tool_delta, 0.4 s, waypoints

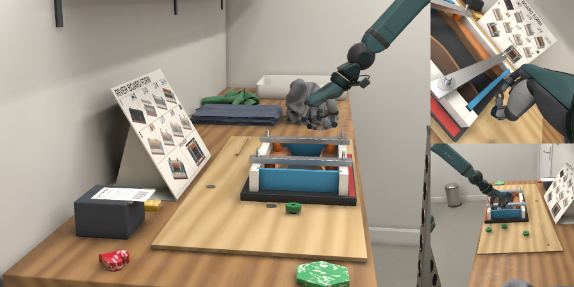R 286 363 1698, -2 100 0, -100 -2 -3, 10, tips 17 25 107, 19 58 108, 6 43 66. Base. Camera 462, 0 23 97, 100 1 0

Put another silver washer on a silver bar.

R528588478500500494490t500501498i501495498m500500499 B500500500
